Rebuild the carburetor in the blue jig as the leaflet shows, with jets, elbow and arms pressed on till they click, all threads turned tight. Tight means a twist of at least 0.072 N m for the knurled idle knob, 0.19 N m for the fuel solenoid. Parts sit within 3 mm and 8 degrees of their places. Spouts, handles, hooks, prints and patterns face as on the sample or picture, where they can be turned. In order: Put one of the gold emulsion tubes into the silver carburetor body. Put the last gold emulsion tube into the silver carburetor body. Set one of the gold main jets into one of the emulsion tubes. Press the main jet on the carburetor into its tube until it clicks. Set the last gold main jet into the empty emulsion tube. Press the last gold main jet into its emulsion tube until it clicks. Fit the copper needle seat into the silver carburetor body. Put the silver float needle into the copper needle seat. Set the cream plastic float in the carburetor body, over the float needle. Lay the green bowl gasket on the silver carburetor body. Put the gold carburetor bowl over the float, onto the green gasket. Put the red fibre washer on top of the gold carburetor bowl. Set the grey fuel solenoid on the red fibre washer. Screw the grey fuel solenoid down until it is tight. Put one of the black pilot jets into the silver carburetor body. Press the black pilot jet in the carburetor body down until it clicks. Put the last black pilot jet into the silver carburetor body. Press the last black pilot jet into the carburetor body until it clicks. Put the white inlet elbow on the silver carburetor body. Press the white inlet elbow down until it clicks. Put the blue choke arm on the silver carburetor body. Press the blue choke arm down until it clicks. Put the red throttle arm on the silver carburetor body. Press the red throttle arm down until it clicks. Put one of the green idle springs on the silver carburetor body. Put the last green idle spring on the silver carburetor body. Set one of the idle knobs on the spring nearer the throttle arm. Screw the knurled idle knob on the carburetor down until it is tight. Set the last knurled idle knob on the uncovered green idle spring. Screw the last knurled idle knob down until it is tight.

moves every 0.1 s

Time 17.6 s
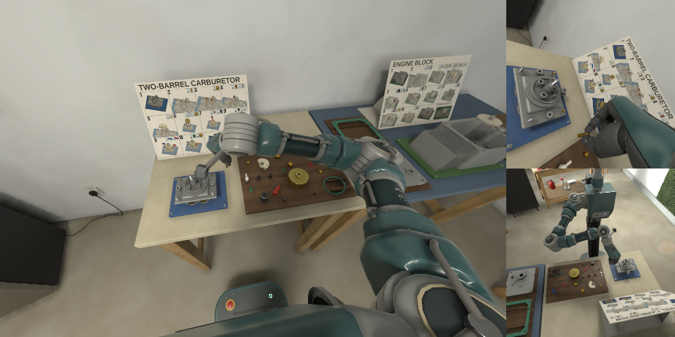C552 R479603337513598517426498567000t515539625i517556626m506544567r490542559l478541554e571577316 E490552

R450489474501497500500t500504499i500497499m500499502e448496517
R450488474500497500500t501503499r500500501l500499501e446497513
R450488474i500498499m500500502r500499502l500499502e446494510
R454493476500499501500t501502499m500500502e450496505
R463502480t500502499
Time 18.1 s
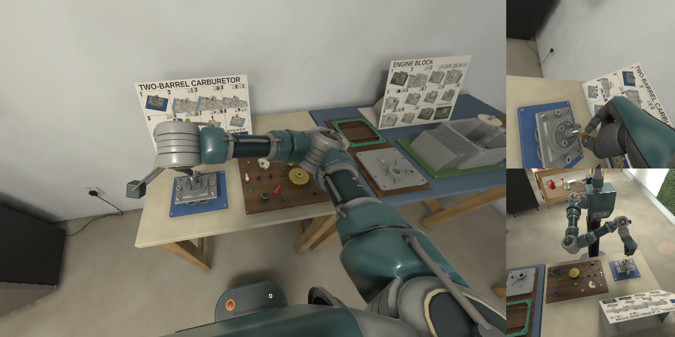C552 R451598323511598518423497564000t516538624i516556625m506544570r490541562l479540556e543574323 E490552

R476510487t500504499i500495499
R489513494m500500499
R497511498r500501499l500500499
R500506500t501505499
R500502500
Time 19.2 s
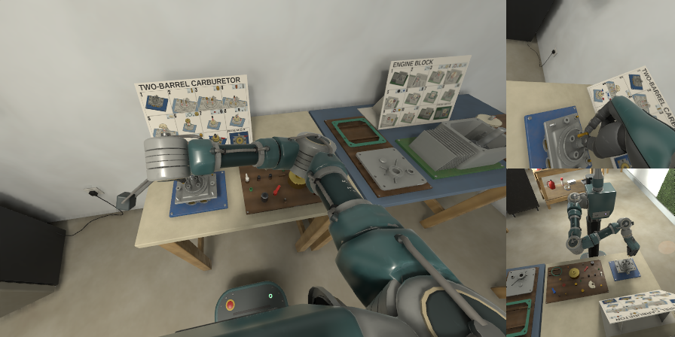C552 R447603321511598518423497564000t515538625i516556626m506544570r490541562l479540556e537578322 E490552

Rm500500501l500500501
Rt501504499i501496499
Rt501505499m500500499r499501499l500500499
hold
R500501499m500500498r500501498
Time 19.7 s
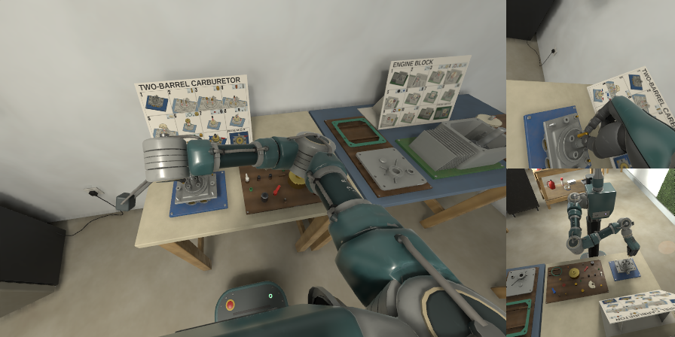C552 R447603321512598519423497564000t515539624i516556626m507544570r490541562l479540556e536577322 E490552

hold
hold
Rt500503499
Ri500497499
R500501499t501502499m500500501r500499501
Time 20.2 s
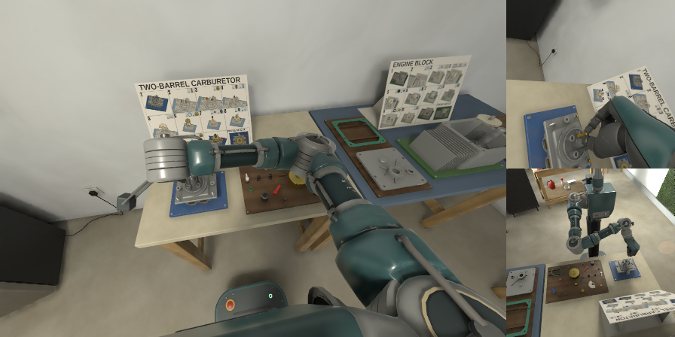C552 R447603321512598519423497564000t515538624i516556626m507544569r490541561l479540556e536577322 E490552

R500506501499500500500i500498499m500500502l500500501
R501511503499500499500r500500502
R501513503499500499500t501504499i501496499
R499512501499500499500t500505499m500500499r500500499
R499508500499500499500l501500499
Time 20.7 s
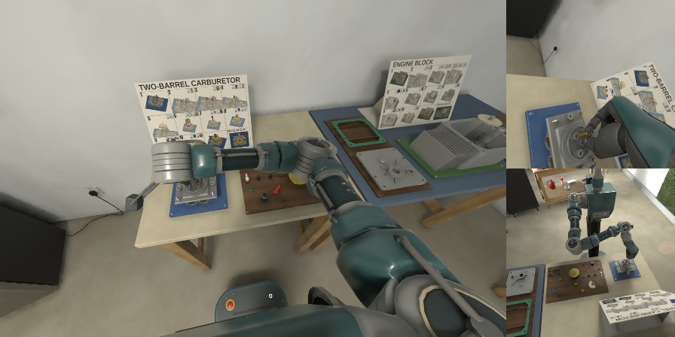C552 R447609322513598517423500564000t515539624i516556626m507544570r490541562l478540556e538580321 E490552

R499504499m500500498
hold
R499500499
Rt501503499
Ri500497499
Rt501502499m500500501
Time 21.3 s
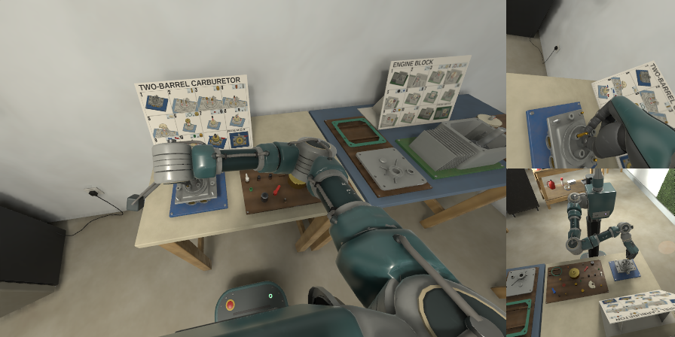C552 R447610323513598516423500564000t515539624i517556626m507544568r490541561l479539556e538581321 E490552

Rr500500501l500500501
R500500499i500498499m500500502
R501501499502500503500t500505499i500496499
R502502499504499506500m499500500r499500499
R502503499504499505500m500500499l500501499
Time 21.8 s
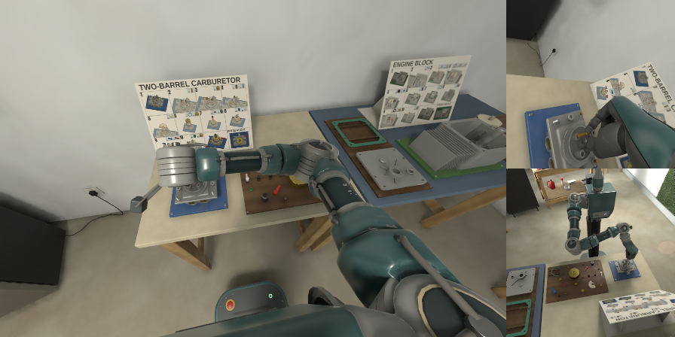C552 R448610323509598519423495563000t515539624i516556626m506544570r490541562l479539556e540582321 E490552

R501503500i501495498m500500498
R499502500
R499502500
R499502500t501503499i501497499
Ri500497499m500500501
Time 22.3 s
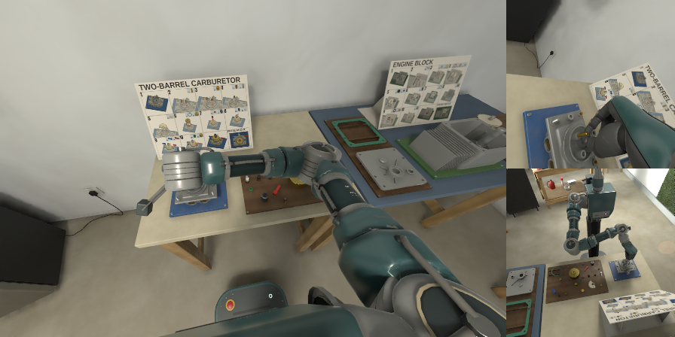C552 R448611323507598521423492563000t515538625i516556625m506544569r490541561l478540556e542583320 E490552

R500502499t501504499
R500503498i500496499
R499503498m500500499
R499503499r500501499
R499504499
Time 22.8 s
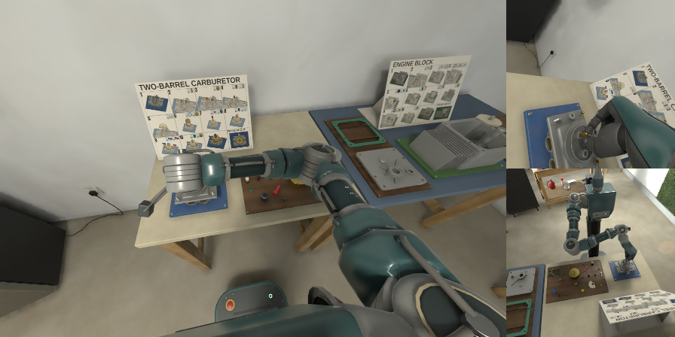C552 R448613323507598521423492563000t515538625i516556625m506544569r490541561l478540555e542584320 E490552

R499505499
R499505499t500503499i500497499
R499504499m500500501r500500501
Rt500502499i500498499l501499501
R500501499m500500502r500499502
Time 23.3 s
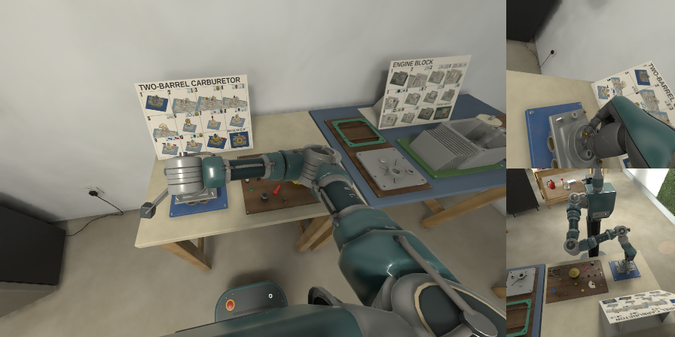C552 R448615323507598521423492563000t515538625i516556625m507544569r490541561l478540556e542585319 E490552

hold
Rt501505499i501496499
Rt500504499i500497499r500500499
Rt500501500i500499500r500500499
Rt500499500i500501500
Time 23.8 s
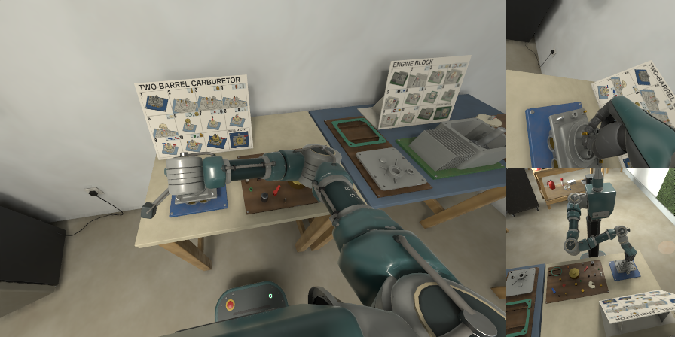C552 R448615323507598521423492563000t515538624i516556625m507544570r490540562l479539556e542585319 E490552

R499500499t500498500i500501500
Rt500497500i500502500
Rt500497500i499503500
Rt500496500r500500501
Ri499503500m500500502r500500502l500500502
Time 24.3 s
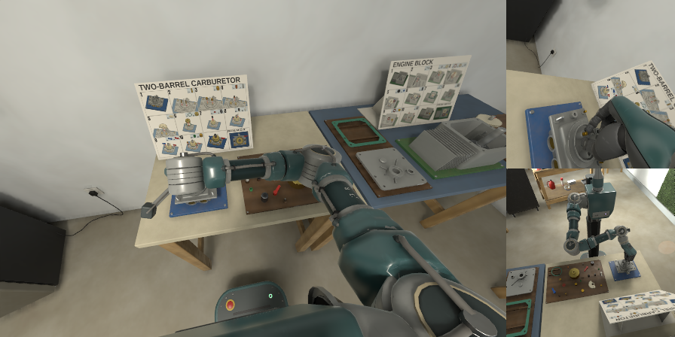C552 R448615323507598521423492563002t515534625i516559625m507544571r490540562l479539556e542585319 E490552

Ri500502500
Rm500500502r500500502
Rm500500502r500500502l500500502
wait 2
Rr500500501
R499499499
R499495498
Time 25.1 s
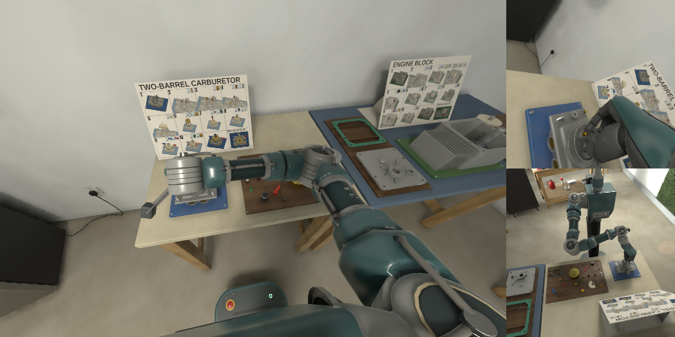C552 R448615323507598521423492563005t515533624i516561625m507544574r490540566l478539560e542585319 E490552

R499489498
R500479499500501500500e496487505
R501470500e496482507
R510462504499502500500e504479507
R522463510499502499500
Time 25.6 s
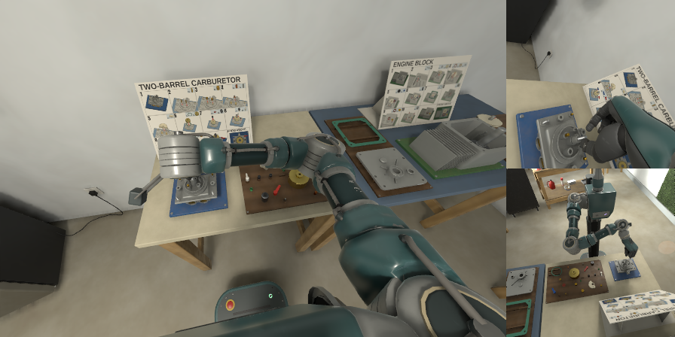C552 R450603324507598520424493564005t515533624i516561625m507544574r490540566l478539560e542578322 E490552

R535478517499502499500
R543496522
R547507523499502500500
R547511523499502500500
R546513523499502499500
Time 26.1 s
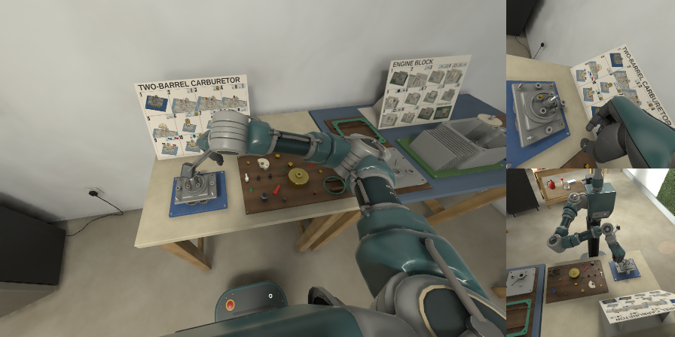C552 R472600336509598518426494567005t515533624i516561625m507544574r490540566l478539560e565577319 E490552

R546513523499502499500e548498481
R546512524500502499500
R547512523500502499500
R546513523499502500500
R546513523499502500500
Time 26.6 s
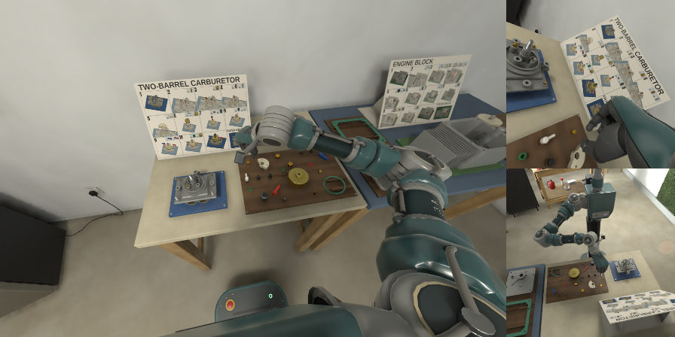C552 R499607350510598516429496570005t515533624i516561625m507544574r490540566l478539560e589576307 E490552

R546512524500502499500
R547512523500502499500
R546512523499502500500
R546512523499502500500e522491479
R546512523500502499500e518490482
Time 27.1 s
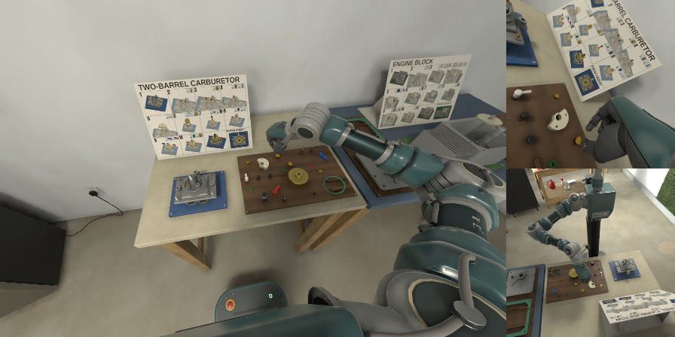C552 R524614363512598514431498572005t515533624i516561625m507544574r490540566l478539560e603573295 E490552

R547512523500502499500
R546513523499502500500
R545512523499502500500
R540512520500502499500
R532512515500502499500
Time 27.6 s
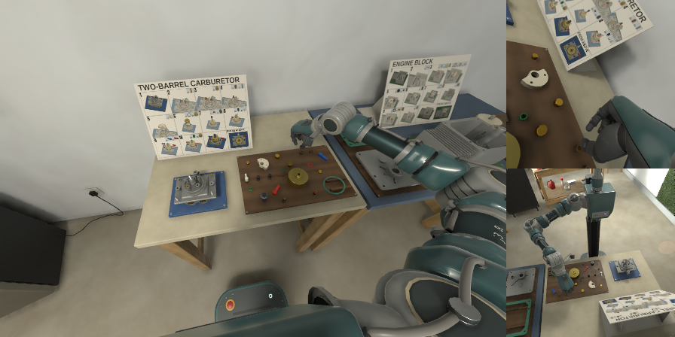C552 R548622375513598512434499575005t515533624i516561625m507544574r490540566l478539560e609570288 E490552

R521510510
R512509506500501500500
R505506502
R500503499
hold
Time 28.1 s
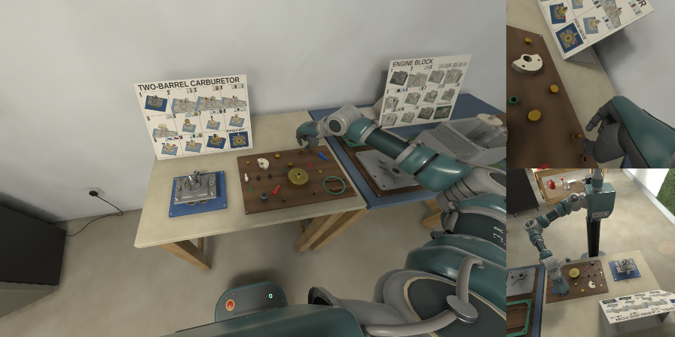C552 R553625378513598512435500576005t515533624i516561625m507544574r490540566l478539560e609571287 E490552

R499500499
hold
hold
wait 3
R498498498
hold
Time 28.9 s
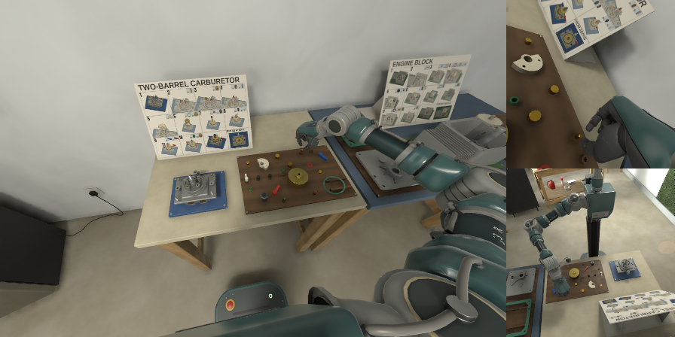C552 R553625378513598512434500576005t515533624i516561625m507544574r490540566l478539560e609571287 E490552

hold
hold
R500505499
R500511500
R499513499
R499511499
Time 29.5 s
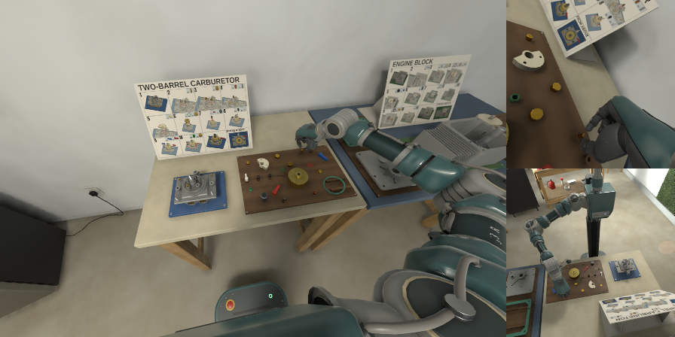C552 R553629378513598512434500576005t515533624i516561625m507544574r490540566l478539560e608572287 E490552

R499507499
R499503499
hold
hold
hold
Rt500505500i500495500
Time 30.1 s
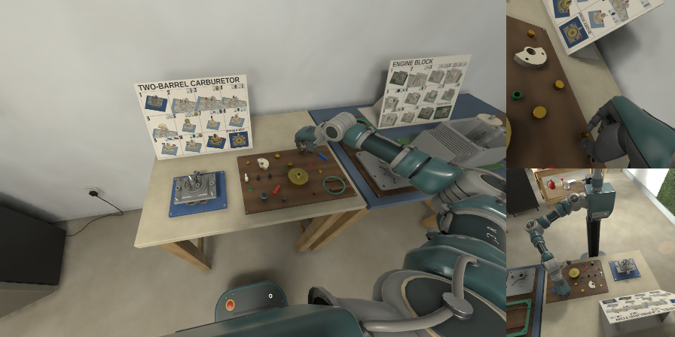C552 R553631378513598512435500576005t515533624i516561625m507544574r490540566l478539560e608573287 E490552

hold
Rt500503500i500497500
Rt501505499i501495499m500500499r500500499l501500499
Rt501508498i501493498m500500497r500500497l501500497
hold
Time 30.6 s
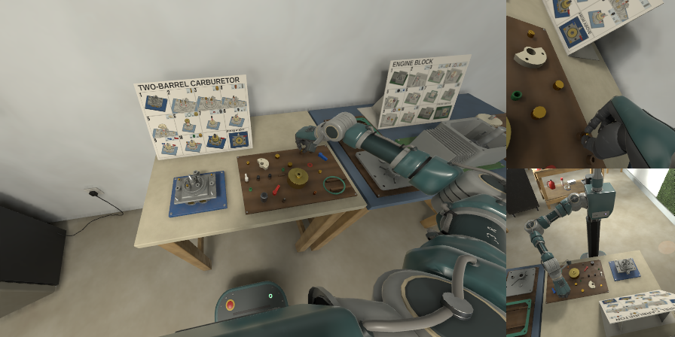C552 R553631378513598512435500576000t515538624i516556625m507544572r490540564l479539558e608573287 E490552

Ri501493498m500500497r500500497
Rt500507498m500500497r500500497l500500498
Rm500500497l500500498
R499498499t500505498i501495498m500500497r500500497l500500498
R499495499t501504499i501496499m500500497r500501498l500501498
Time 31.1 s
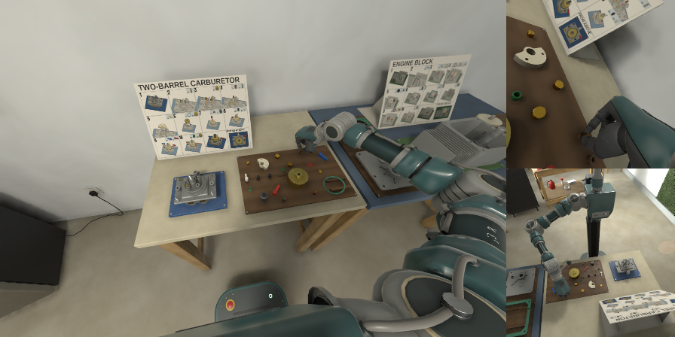C552 R553631378513598512435500576000t515538624i516555625m507544568r490540560l479539555e608573288 E490552

R499491498t500503499i500497499m500500499l500501499
R499489498t501505499i501496499m500500501r500501500
R495484496500502500500t501504499
R488477493500506500500i500497499r500500501l500500501
R476474487500509500500t500503499i500497499m500500501
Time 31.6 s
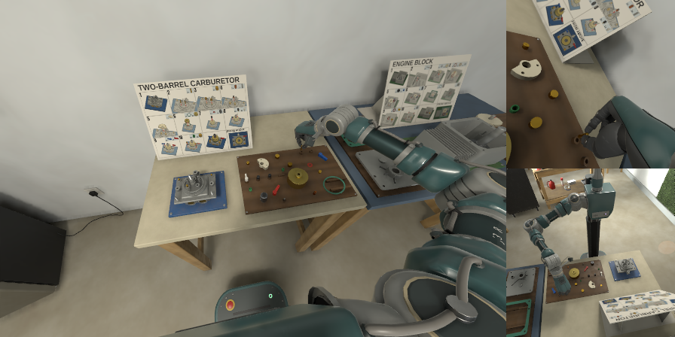C552 R551624377513598511438500578000t515538624i516556626m507544568r490541560l478540554e609571287 E490552

R463477480500512500500t500502499i500498499r500500502l501499502e494496510
R455482476500514500500m500500502
R452486475500515500500r500500502
R451489474500515500500t501506498i501494498
R451490474500515500500t500507498i501493498m500500498r500500498l500501498
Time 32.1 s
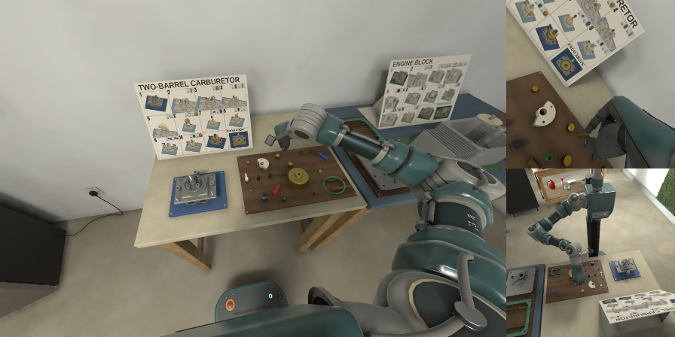C552 R526614364516598508461499592000t515538624i516556625m507544570r490541562l479539556e602573296 E490552

R451490474500515500500m500500497
R451490474500515500500i501493498r500500497l500500498
R451490473500514500500t501507498m500500497r499501498l500501498
R451491473500514500500r499501498e450507529
R451490473500515500500m500500498e445503528
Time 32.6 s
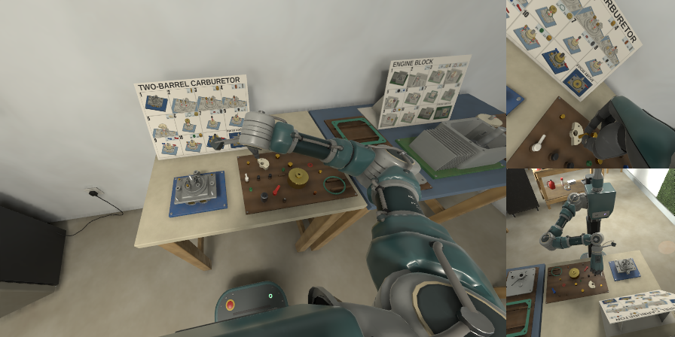C552 R501609350517598504488498599000t515538624i516555625m507544566r490542559l478541553e579579312 E490552

R451490473500515500500e443492527
R451490473500514500500e443477526
R452489474500514500500e445455525
R452489474500515500500e441442520
R453489474500515500500e438442511
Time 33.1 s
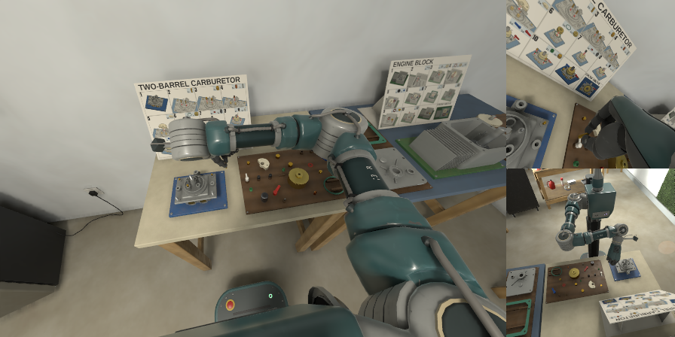C552 R476604336518598500515498599000t515538624i516555625m507544565r490542558l478541553e548563325 E490552

R452491473500515500500t501506498i501494498
R452493473500515500500
R457501477500515500500e444470490
R468511483500515501500e456485489
R481517489500513501500t501507498e471504492
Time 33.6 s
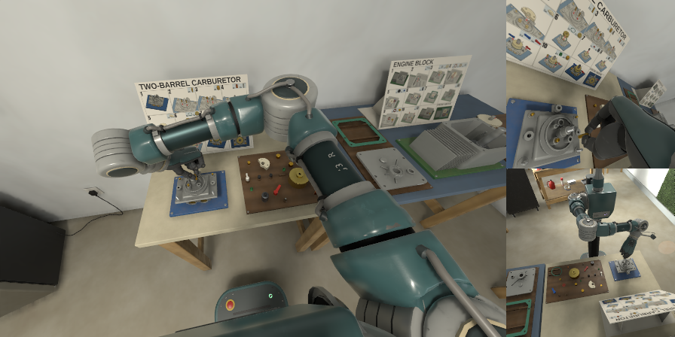C552 R455605325518598495541497591000t515538624i516555625m507544565r490542558l478541553e518545322 E490552

R492516495500510501500r500501499e485509496
R498512498500507500500e493507498
R501507499l500500499e497502499
Re500500500
hold
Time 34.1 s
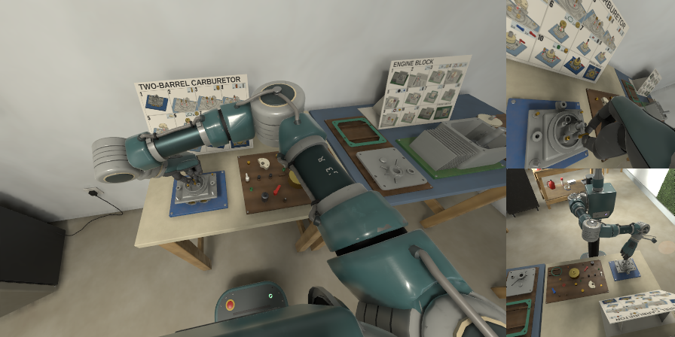C552 R454609324517598494549497587000t515538624i516555625m507544565r490543557l478541552e513548321 E490552

hold
hold
R500500499
hold
R501501499
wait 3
R501500500501500500500
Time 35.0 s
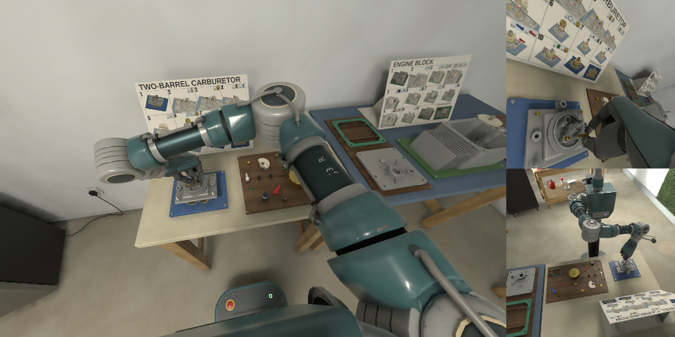C552 R454610324517598494549497587000t515538624i516555625m507544565r490543557l478541552e513548321 E490552

R502501501503500499500
R503502501
R502502499
R501502499
R501502499
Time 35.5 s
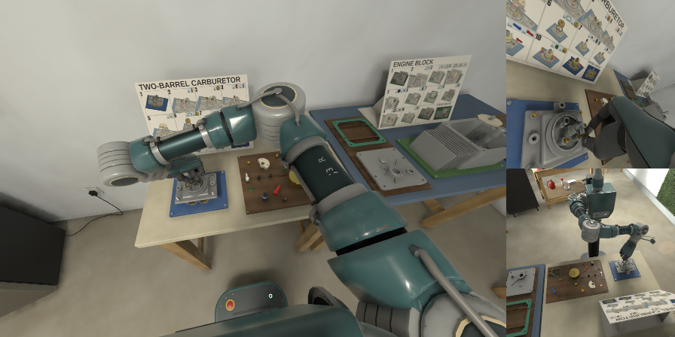C552 R455611325518598496548494587000t515538624i516555625m507544565r490543557l478541552e513548321 E490552

R501502499
R500502499
hold
R500502499
R500503499
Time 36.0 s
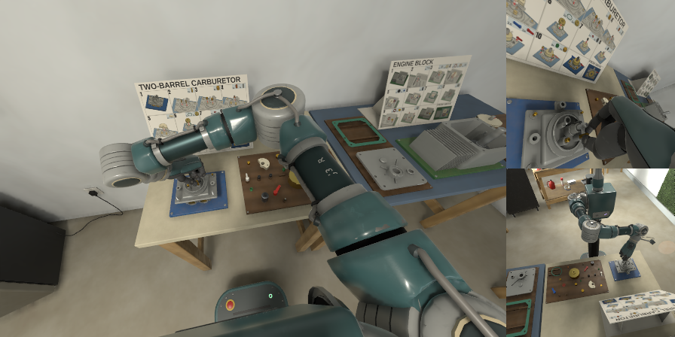C552 R456612325518598496548494587000t515538624i516555625m507544565r490543557l478541552e513549321 E490552

R500504499
R500504499
R500504499
R500504499
R500504499
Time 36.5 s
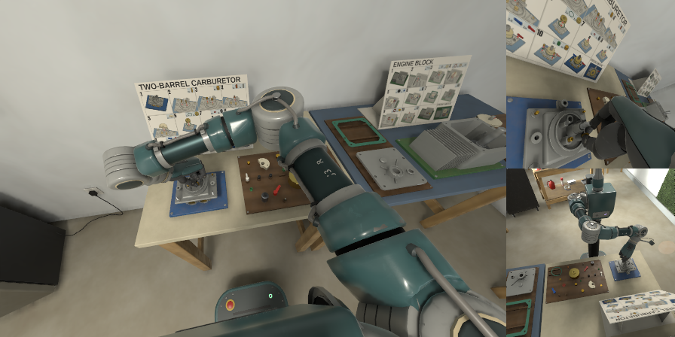C552 R456614325518598496549494587000t515538624i516555625m507544565r490543557l478541552e513550321 E490552

R500503499
hold
hold
hold
Rt501503499i501496499
R499500499t500499500i500499500
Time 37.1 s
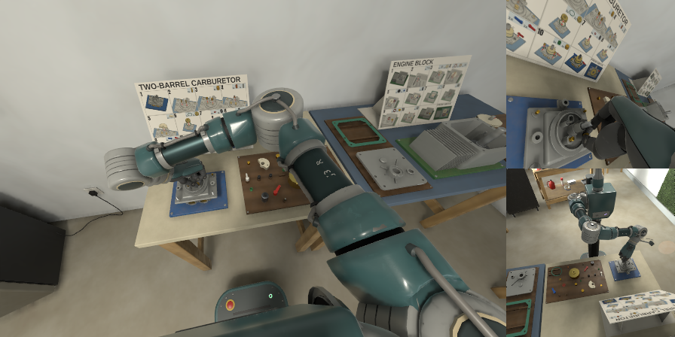C552 R456615325518598496549494587000t515538624i516555626m507544565r490543557l478541552e513551321 E490552

Ri500501500
Rt500499500i500502500
Rt500498500i500503500
Rt500497500i499503500
Rt500494500i499507500m500499503r500500502l500500502
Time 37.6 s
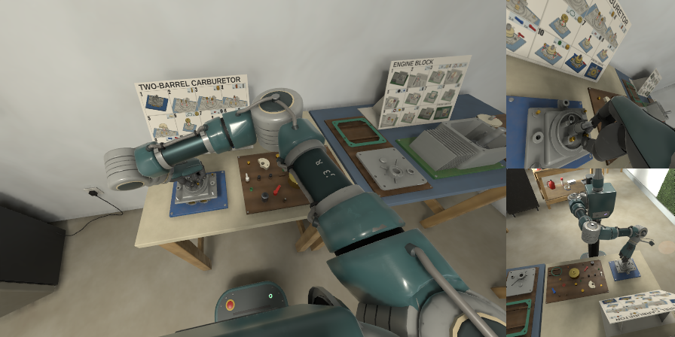C552 R455615325518598496549494587000t515536624i516558626m507544565r490543557l478541552e513551321 E490552

Rm500498504l500500503
Rt500496500m499500507r500497504l500500504
Rr500499503l501498505
Rl501498503
Rm500500502r500500502l501499503
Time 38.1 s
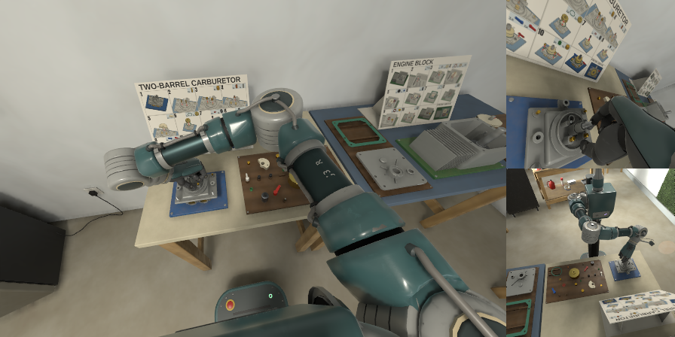C552 R455615325518598496548494587009t515530624i515565626m506544573r490541562l478539558e513551321 E490552

Rm500500502r500500502
R500500499r500500502
Rr500500502
hold
R500497499
R500492498r500499501
R502484500
